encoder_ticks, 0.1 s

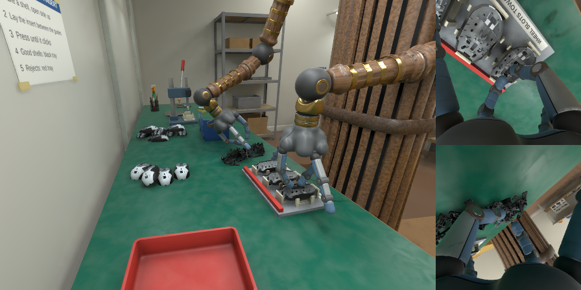R joints -93 -30 62 81 49 -105 -150, 289 -288 62, -66 9 -74, -74 9 67, 23, tips 0 -21 179, 146 0 157, 0 21 179, -146 0 158. L joints 8 -31 -12 113 -3 -82 2, 289 159 72, 0 -5 -100, -100 1 0, 15, tips 0 18 179, 140 0 163, 0 -17 179, -140 0 163. Torso joints 628. Camera 651 644 401, -23 -91 -35, -97 25 -1
990,1707,2748,2974,2609,853,343,23,0,-21,179,146,0,157,0,21,179,-146,0,158,2142,1691,1906,3331,2011,1119,2076,15,0,18,179,140,0,163,0,-17,179,-140,0,163,628

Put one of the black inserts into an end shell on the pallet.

990,1707,2749,2974,2609,853,343,23,0,-22,179,146,0,157,0,22,178,-146,0,157,2142,1693,1907,3321,2011,1127,2075,12,0,16,178,140,0,162,0,-15,177,-140,0,163,628
